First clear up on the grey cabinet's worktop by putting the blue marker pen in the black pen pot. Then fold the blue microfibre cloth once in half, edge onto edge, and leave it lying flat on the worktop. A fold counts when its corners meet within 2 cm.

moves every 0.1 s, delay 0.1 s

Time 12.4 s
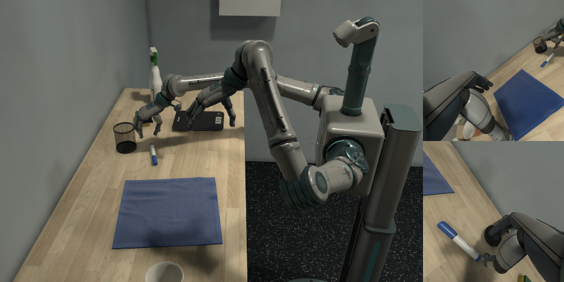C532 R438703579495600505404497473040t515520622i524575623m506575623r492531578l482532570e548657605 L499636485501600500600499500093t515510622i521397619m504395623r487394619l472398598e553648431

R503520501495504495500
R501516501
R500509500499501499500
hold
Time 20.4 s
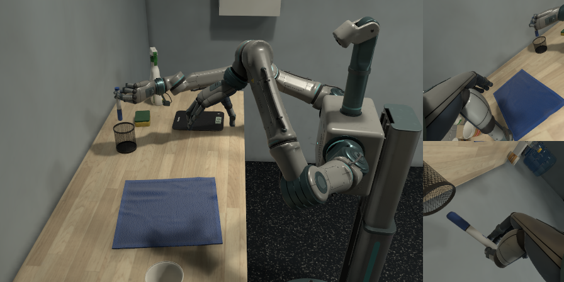C532 R414661583403500523477502403011t515533622i523559622m507559623r492529565l483531557e550652609 L499636485501600500600499500093t515510622i521397619m504395623r487394619l472398598e553648431

R500498499500500495500
R501496499499501491500
R502501501499501490500
R502511501499501490500
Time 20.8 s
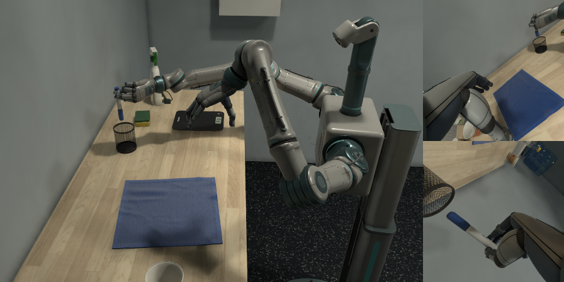C532 R414660582403508524476503403011t515533622i523559622m507559623r492529565l483531557e551646603 L498636485501600500600499500093t515510622i521397619m504395623r487394619l472398598e553648431

R500523501
R499534501
R499540501500500499500
R500538501
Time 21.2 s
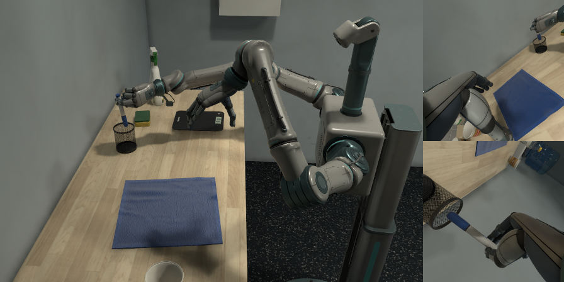C532 R414672583404515524476504403011t515533622i523559622m507559623r492529565l483531557e550650604 L499636485501600500600499500093t515510622i521397619m504395623r487394619l472398598e553648431

R500533499
R500527500
R500520500
R500514500
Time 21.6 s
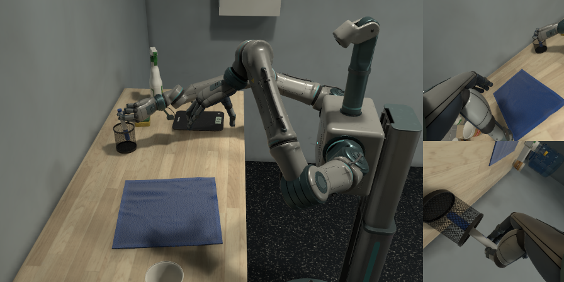C532 R414685583404516524476504403011t515533622i523559622m507559623r492529565l483531557e549658607 L499636485501600500600499500093t515510622i521397619m504395623r487394619l472398598e553648431

hold
R500502500
hold
hold
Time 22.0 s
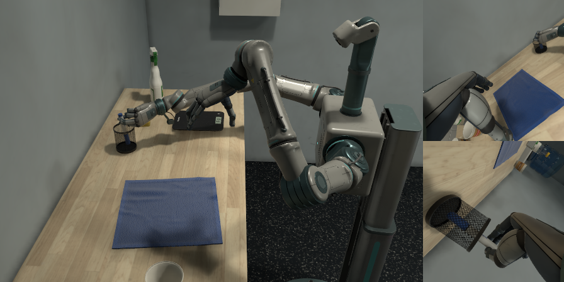C532 R414688583404516524476504403011t515533622i523559622m507559623r492529565l483531557e548659607 L499636485501600500600499500093t515510622i521397619m504395623r487394619l472398598e553648431

R500499500t502517494i499492498m499490496r500500498
Rt501506498i500497499m500497498r500500499
R501498500t500499500i500501500m500501500r500500501
Rt500497500i500503501m500503500r500500501
R500499500t500496500i500505501m500505500r499500500
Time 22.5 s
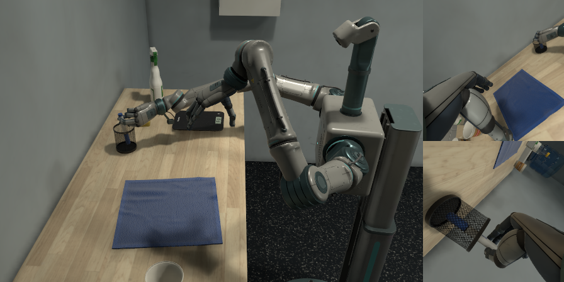C532 R414687583404516524476504403014t515531622i524560622m507560623r492528565l483531557e549658607 L499636485501600500600499500093t515510622i521397619m504395623r487394619l472398598e553648431

Rt500490499i500513500m500512499r499501504l500500506
Rt500493500i500510500m500510500r499501506l499500505
Rt500496500r500501505l499501509
Rr500501503l500500504
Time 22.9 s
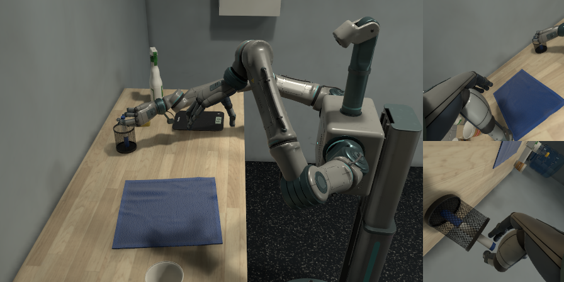C532 R414687583404516524476504403033t515523622i524571623m507571622r491529571l482531561e549658607 L499636485501600500600499500093t515510622i521397619m504395623r487394619l472398598e553648431

R500499500r500501503l500501503 Lt500497500i500503501m500503500r500503500l500502501
R501496500r500501503l500500505 L500503497500501500500t500488500i500511503m500512500r500512500l500508504
R501491500r500501503 L501507494500503500500t500488500m500512500r500512500
R502485500r500501503l500501504 L502512490500504500500t500489500i500510502m500512500r500511500l500506503
